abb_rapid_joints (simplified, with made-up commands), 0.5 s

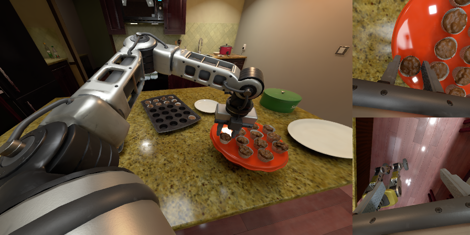R joints 10 136 15 98 140 -104 17, 300 -355 397, 0 0 -100, 0 -100 0, 110. L joints 114 42 -113 110 -87 81 100, 450 191 137, 17 12 -98, 58 -82 0, 42. Torso joints 465. Base. Head 49 35. Camera 97 67 440, 53 62 -58, 76 -65 0
T_ROB_R: MoveAbsJ [9.7,135.7,15.4,98.5,140.5,-103.8,17.4], v10, fine, tool0;
T_ROB_R: g_MoveTo 110.0;
T_ROB_L: MoveAbsJ [113.9,42.2,-112.5,109.6,-87.4,80.7,100.0], v10, fine, tool0;
T_ROB_L: g_MoveTo 42.0;
Set_torso [464.8];
Set_base [0.0,0.0,0.0];
Set_head [49.3,35.5];

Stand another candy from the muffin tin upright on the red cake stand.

T_ROB_L: MoveAbsJ [113.6,42.4,-112.7,110.0,-87.9,80.5,100.3], v10, fine, tool0;
T_ROB_L: g_MoveTo 50.0;
Set_base [-0.3,0.0,0.0];
